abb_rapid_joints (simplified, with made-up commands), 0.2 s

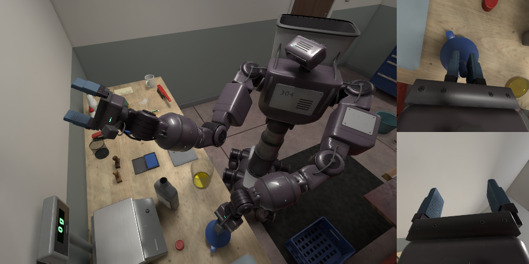R joints 67 18 40 69 78 25 -24, 720 -580 1568, 37 -77 53, -37 40 84, 86. L joints 75 2 -73 43 -117 51 26, 699 -169 1029, 39 -29 -87, -56 -83 3, 17. Torso joints 373. Camera 958 -173 1848, -65 -24 -72, -36 93 1
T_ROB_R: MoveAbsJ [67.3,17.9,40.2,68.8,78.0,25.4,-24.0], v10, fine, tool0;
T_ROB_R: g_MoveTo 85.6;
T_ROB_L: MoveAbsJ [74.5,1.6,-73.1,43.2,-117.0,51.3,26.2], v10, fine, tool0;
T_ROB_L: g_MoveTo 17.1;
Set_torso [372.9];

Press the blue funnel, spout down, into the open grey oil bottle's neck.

T_ROB_R: MoveAbsJ [63.0,18.9,36.1,69.7,76.7,19.7,-21.4], v150, fine, tool0;
T_ROB_R: g_MoveTo 45.6;
T_ROB_L: MoveAbsJ [74.2,4.7,-69.4,47.3,-113.2,51.8,26.8], v150, fine, tool0;
T_ROB_L: g_MoveTo 10.4;
